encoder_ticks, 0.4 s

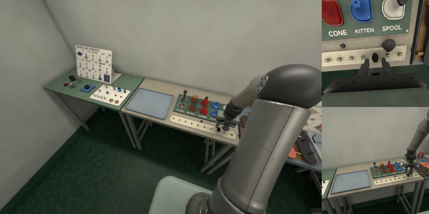R joints 3 32 -6 111 5 37 -11, 515 -60 58, 0 0 -100, -1 -100 0, 36. Torso joints 540. Base. Camera 7 176 707, 63 22 -75, 33 -94 0
2077,2417,1983,3313,2107,2468,1923,36,540,0,0,2048

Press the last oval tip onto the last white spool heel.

2081,2446,1988,3315,2111,2436,1921,36,540,0,0,2048
